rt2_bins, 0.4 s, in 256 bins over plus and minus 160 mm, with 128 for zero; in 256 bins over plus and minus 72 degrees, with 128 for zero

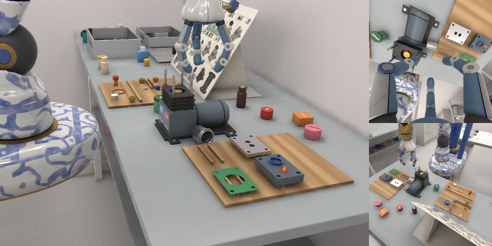R 449 -52 189, 1 -2 -100, -12 -99 1, 57, tips 0 -36 146, 31 18 147, -31 18 146. Base. Camera 167 -825 406, 28 87 -40, 96 -29 3

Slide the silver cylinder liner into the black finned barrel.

0 135 111 74 129 127 80 152 128 128 128 128 128 128 128 128 128 128 128 128
